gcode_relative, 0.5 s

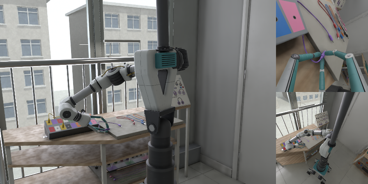R 468 -50 26, -23 -80 -55, -91 -3 42, 12, tips 0 -10 200, 14 8 199, -9 5 200. Base. Camera -627 870 533, 65 -74 -18, -75 -66 -1

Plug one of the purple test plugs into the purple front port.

G91 G1 X0.0 Y0.0 Z0.0 A0.0 B0.0 C0.0 S0.0
M100 (thumb) 0.0 10.6 -3.9
M100 (index) -14.5 -8.9 -5.6
M100 (middle) 9.9 -5.9 -6.3
